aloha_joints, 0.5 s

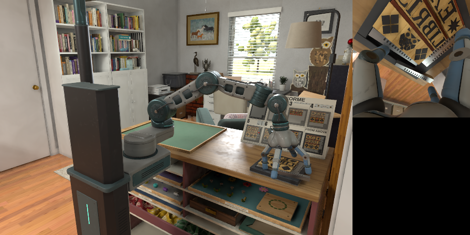R joints -1 79 52 59 6 58 11, 318 -549 50, -2 -20 -98, -8 -98 20, 144, tips 0 -82 158, 124 0 138, 0 82 157, -124 0 138. Torso joints 589. Base. Camera -655 -725 500, 78 57 -26, 59 -81 -1
[-0.019, 1.384, 0.902, 1.034, 0.105, 1.006, 0.189, 0.90, 0.000, -0.082, 0.158, 0.124, 0.000, 0.138, 0.000, 0.082, 0.157, -0.124, 0.000, 0.138, 0.589, 0.000, 0.000, 0.000]

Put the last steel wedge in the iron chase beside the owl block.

[-0.018, 1.372, 0.905, 1.030, 0.111, 1.007, 0.196, 0.90, 0.000, -0.081, 0.157, 0.124, 0.000, 0.138, 0.000, 0.082, 0.157, -0.124, 0.000, 0.138, 0.589, 0.000, 0.000, 0.000]
